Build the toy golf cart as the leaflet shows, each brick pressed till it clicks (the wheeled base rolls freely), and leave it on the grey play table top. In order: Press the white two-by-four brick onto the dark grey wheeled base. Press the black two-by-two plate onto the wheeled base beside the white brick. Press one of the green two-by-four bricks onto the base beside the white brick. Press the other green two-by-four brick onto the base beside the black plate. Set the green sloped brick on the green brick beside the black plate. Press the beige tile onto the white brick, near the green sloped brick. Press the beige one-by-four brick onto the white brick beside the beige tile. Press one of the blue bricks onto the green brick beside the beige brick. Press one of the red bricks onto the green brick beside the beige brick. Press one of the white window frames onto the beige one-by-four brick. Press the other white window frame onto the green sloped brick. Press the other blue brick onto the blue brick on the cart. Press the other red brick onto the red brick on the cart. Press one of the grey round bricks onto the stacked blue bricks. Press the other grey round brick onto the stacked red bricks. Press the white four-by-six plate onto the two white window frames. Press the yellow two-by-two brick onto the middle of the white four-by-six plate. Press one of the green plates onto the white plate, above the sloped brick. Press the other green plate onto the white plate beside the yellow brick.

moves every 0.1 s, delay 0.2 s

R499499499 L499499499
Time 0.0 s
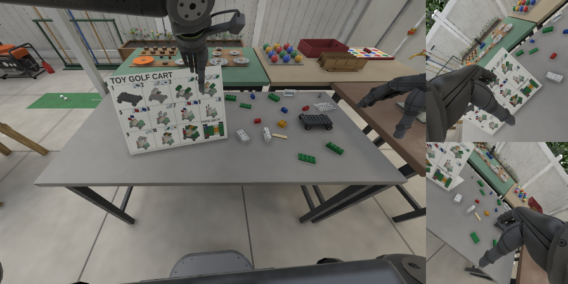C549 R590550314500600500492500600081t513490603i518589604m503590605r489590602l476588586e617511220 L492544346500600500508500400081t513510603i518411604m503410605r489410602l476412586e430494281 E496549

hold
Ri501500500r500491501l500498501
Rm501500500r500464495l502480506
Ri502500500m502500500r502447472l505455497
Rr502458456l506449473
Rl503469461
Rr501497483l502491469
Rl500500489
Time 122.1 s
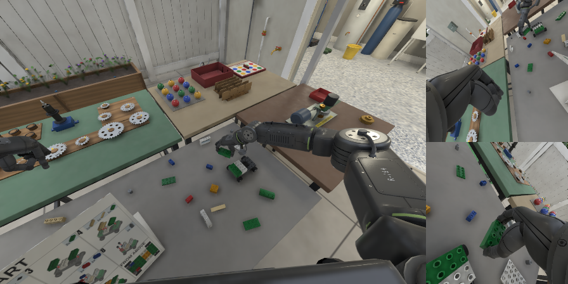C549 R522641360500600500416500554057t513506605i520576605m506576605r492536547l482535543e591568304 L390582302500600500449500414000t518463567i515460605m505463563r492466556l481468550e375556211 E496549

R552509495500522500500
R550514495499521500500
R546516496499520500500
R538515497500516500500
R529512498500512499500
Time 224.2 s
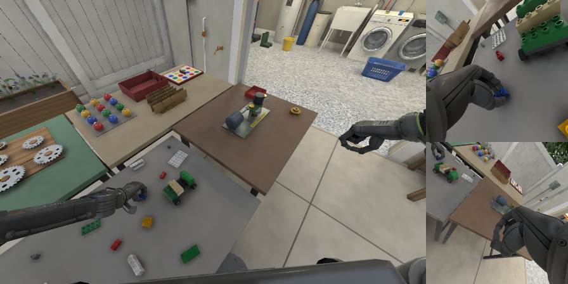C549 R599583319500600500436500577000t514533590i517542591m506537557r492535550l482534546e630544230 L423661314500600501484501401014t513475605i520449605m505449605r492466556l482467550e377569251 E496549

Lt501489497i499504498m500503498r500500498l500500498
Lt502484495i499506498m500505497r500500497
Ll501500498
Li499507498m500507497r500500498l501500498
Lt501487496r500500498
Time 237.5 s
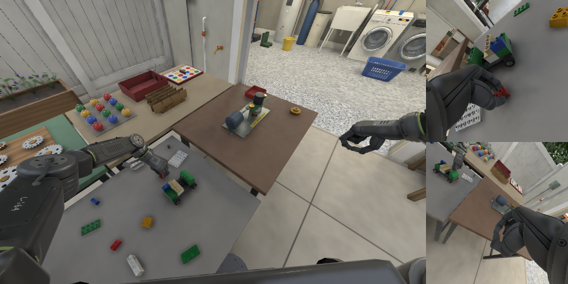C550 R599583318500600500436500577000t514533590i517542591m506537557r492535550l482534546e629544229 L439661340500600500405500533011t513474604i520451605m506450605r492466552l482467547e408577290 E496549

hold
L500497499t502486496r500500498l500499498
L500483499500502499500
L500466498500504499500e486477499
L503451492500508500500r500499498l500499499e480466498
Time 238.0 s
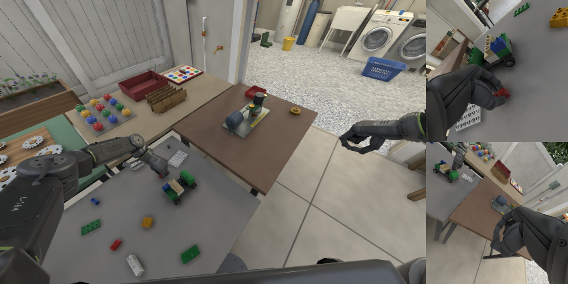C550 R599583318500600500436500577000t514533590i517542591m506537557r492535550l482534546e629544229 L439660339500600500406500533011t513474604i521451605m505450605r492466549l482466544e407576289 E496549

L508446484500512500500e478463495
L516454470500515500500e478468491
L523467458499516500500e480475488
L529481449499515500500e484483489
L531491445499513500500r499499499e488490491
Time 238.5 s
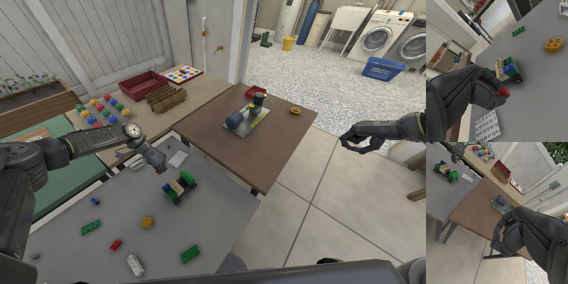C549 R599583318500600500436500577000t514533590i517542591m506537557r492535550l482534546e629544229 L444641331499600500413499549011t513474604i521451605m505450605r492465548l482465543e397562286 E496549

L530498446499512500500e492495493
L527501451499511500500e496499496
L520507464499509499500e501501501
L513513477499507499500e504506503
L506512489
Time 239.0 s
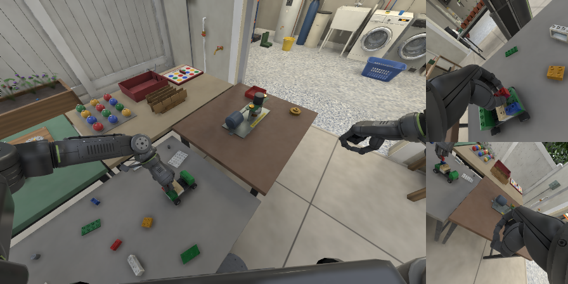C549 R599583318500600500436500577000t514533590i517542591m506537557r492535550l482534546e629544229 L457640310499600500423499564011t513474604i521451605m505450605r491464547l482465543e394559284 E496549

L502507495
hold
hold
hold
L502504502
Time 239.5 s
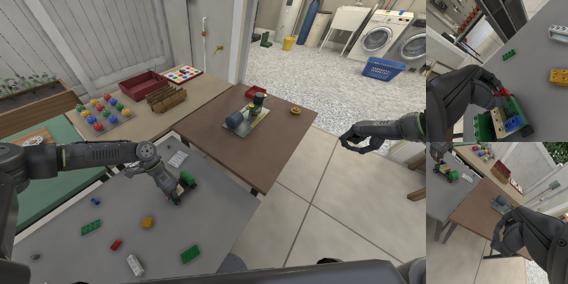C549 R599583318500600500436500577000t514533590i517542591m506537557r492535550l482534546e629544229 L458642308499600499425500566011t513474604i521451605m505450605r491464547l482465543e395561284 E496549

L504509504
L505512504
L503511502
L501508501
L500505501
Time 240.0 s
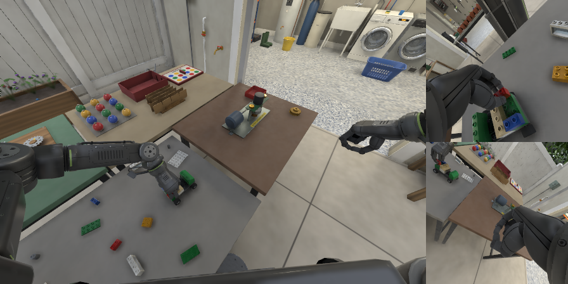C550 R599583318500600500436500577000t514533590i517542591m506537557r492535550l482534546e629544229 L459646309499600499425500566011t513474604i521451605m505450605r491464547l482465543e397563286 E496549

L500503501
hold
L500501500
L500501499
L500502499
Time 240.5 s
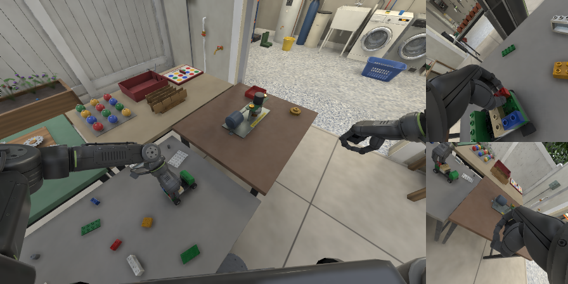C549 R599583318500600500436500577000t514533590i517542591m506537557r492535550l482534546e629544229 L459648310499600499425500566011t513474604i521451605m505450605r491464547l482465543e398564287 E496549

L500501498
L500501498
L500501498
L500503499
L499505499
